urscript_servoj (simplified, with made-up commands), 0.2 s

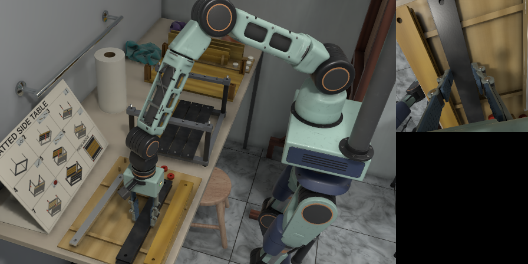R joints -20 61 23 94 -38 33 -23, 445 312 48, 0 0 -100, 100 -4 0, 43. Torso joints 444. Camera 135 1094 1049, 17 -76 -63, -96 -27 7
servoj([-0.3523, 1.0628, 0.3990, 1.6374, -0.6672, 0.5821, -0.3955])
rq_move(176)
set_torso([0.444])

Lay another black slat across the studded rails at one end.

servoj([-0.3495, 1.0527, 0.4025, 1.6437, -0.6644, 0.5860, -0.3968])
rq_move(187)
